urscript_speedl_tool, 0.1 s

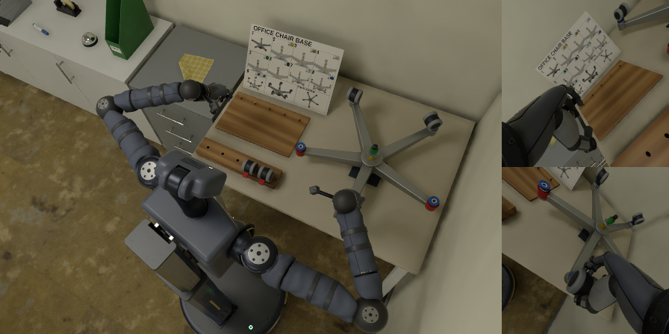R 173 1343 517, -7 97 -23, 45 24 86, 46, tips 15 18 124, 24 78 125, 6 79 126, -10 43 56, -22 42 51. L -250 1309 965, 0 100 0, -68 0 -73, 28, tips 16 -17 107, 16 -77 107, 6 -43 74, -10 -40 66, -21 -39 60. Base. Camera 2300, -9 88 46, 99 11 0

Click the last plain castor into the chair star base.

speedl(in_tool([0.007, 0.012, 0.050, 0.00, 0.00, 0.00]), a=5) # right
rq_move(173) # right
set_thumb([0.000, 0.000, 0.000]) # right
set_index([0.000, 0.000, 0.000]) # right
set_middle([0.000, 0.000, 0.000]) # right
set_ring([0.000, 0.000, 0.000]) # right
set_little([0.000, 0.000, 0.000]) # right
speedl(in_tool([0.000, 0.000, 0.000, 0.00, 0.00, 0.00]), a=5) # left
rq_move(181) # left
set_thumb([0.000, 0.000, 0.000]) # left
set_index([0.000, 0.000, 0.000]) # left
set_middle([0.000, 0.000, 0.000]) # left
set_ring([0.000, 0.000, 0.000]) # left
set_little([0.000, 0.000, 0.000]) # left
set_base([0.000, 0.000, 0.00])
